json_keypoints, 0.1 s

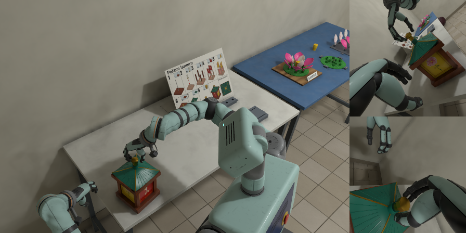R 506 23 234, -1 -2 -100, 91 41 -1, 34, tips 12 16 104, 18 63 106, 3 61 105. L 550 224 176, 7 -33 -94, -19 92 -34, 40, tips 13 -13 104, 18 -65 105, 4 -65 105. Base. Camera -89 597 1167, 44 -61 -66, -80 -60 2
{"right": {"points": [507.0, 25.3, 353.5, 481.6, 12.3, 233.9, 530.7, 34.6, 233.2], "thumb": [11.7, 15.5, 104.0], "index": [18.2, 62.7, 105.5], "middle": [3.1, 61.5, 104.8]}, "left": {"points": [541.3, 263.6, 288.7, 544.2, 251.1, 165.7, 555.7, 196.2, 186.0], "thumb": [12.7, -13.2, 104.4], "index": [17.7, -65.5, 105.3], "middle": [3.5, -65.5, 105.3]}, "base": [0.0, 0.0, 0.000]}

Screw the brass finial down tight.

{"right": {"points": [505.8, 23.9, 353.0, 490.0, 1.0, 233.1, 522.6, 44.4, 232.8], "thumb": [12.7, 15.5, 105.0], "index": [18.2, 63.0, 105.5], "middle": [3.1, 62.6, 105.6]}, "left": {"points": [541.3, 264.0, 288.5, 544.1, 251.3, 165.5, 555.7, 196.5, 185.9], "thumb": [12.9, -13.4, 104.4], "index": [17.7, -65.8, 104.6]}}
